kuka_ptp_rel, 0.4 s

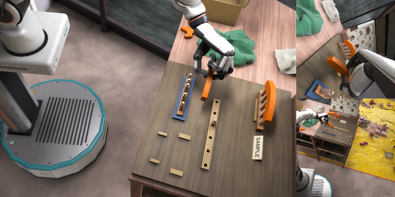R joints -1 35 88 -83 49 41, 776 -156 108, -8 -58 -81, 96 -25 8, 2, tips 24 48 154, 26 82 156, 9 61 94, -14 58 84, -30 58 76. Torso joints 532. Base. Camera 555 -720 838, 1 54 -84, 100 6 5

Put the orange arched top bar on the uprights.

PTP_REL {A1 3.72, A2 -11.27, A3 12.87, A4 -1.32, A5 -5.51, A6 1.44}
GRIP(0.1)
SET_middle({middle_x 0.0, middle_y 1.2, middle_z -2.5})
SET_ring({ring_x -0.9, ring_y 0.6, ring_z -2.3})
SET_little({little_x -0.6, little_y 0.9, little_z -1.8})
